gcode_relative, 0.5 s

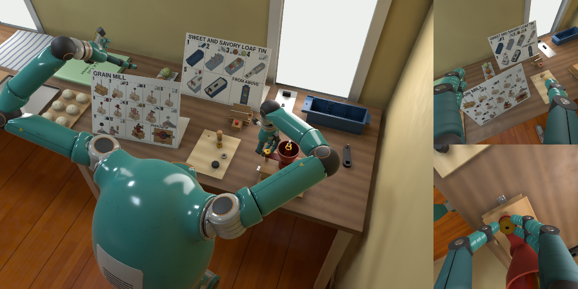R 478 -165 139, 2 0 -100, 95 -30 2, 19, tips 0 -19 145, 12 16 147, -12 20 147. L 341 366 512, 79 -7 -61, -22 -96 -18, 126, tips 0 75 145, 12 -74 147, -12 -74 147. Base. Camera -409 -516 1338, 53 35 -77, 51 -86 -4

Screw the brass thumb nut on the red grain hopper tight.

T1 G91 G1 X0.0 Y0.0 Z0.0 A0.0 B0.0 C0.0 S38.3
T1 M100 (thumb) 0.0 -8.7 0.3
T1 M100 (index) 0.0 12.4 0.2
T1 M100 (middle) 0.0 7.8 0.2
